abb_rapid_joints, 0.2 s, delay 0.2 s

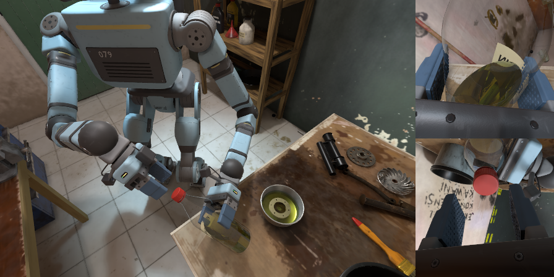R joints 59 -14 -52 74 -128 74 137, 593 276 1054, 15 69 -71, -92 -17 -36, 52. L joints -1 29 1 108 -138 16 -57, 622 405 921, 98 -21 0, -15 -69 -71, 74. Torso joints 285. Camera 817 453 1485, -65 -15 -74, -15 99 -6
T_ROB_R: MoveAbsJ [59.1,-14.4,-52.0,73.6,-128.0,73.7,137.4], vmax, fine, tool0;
T_ROB_R: g_MoveTo 51.8;
T_ROB_L: MoveAbsJ [-0.8,29.0,0.5,108.2,-137.7,15.8,-56.7], vmax, fine, tool0;
T_ROB_L: g_MoveTo 74.4;
Set_torso [285.2];

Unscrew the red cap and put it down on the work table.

T_ROB_R: MoveAbsJ [60.4,-16.2,-56.5,67.4,-126.2,67.5,136.9], vmax, fine, tool0;
T_ROB_L: MoveAbsJ [-0.8,29.0,0.6,108.4,-137.9,16.0,-56.7], vmax, fine, tool0;
T_ROB_L: g_MoveTo 71.5;
